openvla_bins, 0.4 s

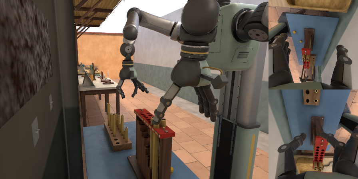R -32 28 930, 1 98 18, 90 -9 42, 38, tips 0 -28 145, 23 103 129, 0 27 147, -23 102 129. L 127 65 447, -4 93 35, -95 7 -30, 126, tips 0 76 145, 23 -74 147, 0 -74 147, -23 -74 147. Base. Camera 567, 0 -98 -20

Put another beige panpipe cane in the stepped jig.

98 126 195 129 148 133 76 128 128 128 128 128 128 128 128 128 128 128 128 128 128 128 128 128 128 255 128 128 128 128 128 128 128 128 128 128 128 128 128 128 128
